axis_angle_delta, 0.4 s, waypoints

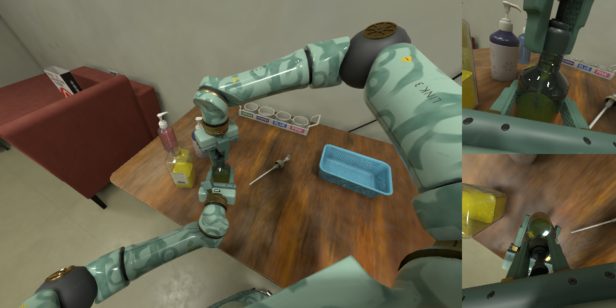R 504 -110 151, -1 -1 -100, 16 -99 1, 29. L 512 -118 72, 90 -42 -13, -43 -90 -1, 62. Base. Head -20 48. Camera 167 -27 555, 63 -23 -74, -34 -94 0

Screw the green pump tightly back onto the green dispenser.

right position: -0.1 0.3 -0.4; rotation: 0.83 0.51 0.23 0.2; gripper: 2.4
left position: 0.0 0.0 0.0; rotation: 0.68 -0.48 0.55 0.8; gripper: 5.7
base: -0.1 0.0 0.0
head: 0.2 0.0
